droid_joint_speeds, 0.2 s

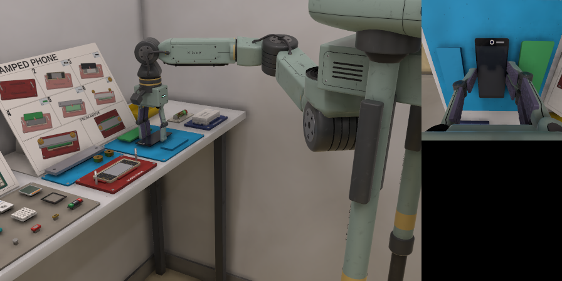R joints 46 102 -92 82 -78 90 -65, 809 -44 849, 0 0 -100, 98 18 0, 54. Torso joints 597. Base. Camera -131 837 1332, 59 -72 -37, -78 -63 -2

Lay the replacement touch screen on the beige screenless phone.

[0.00, 0.00, 0.00, 0.00, 0.00, 0.00, 0.00, 0.60, 0.000, 0.000, 0.000, 0.00]
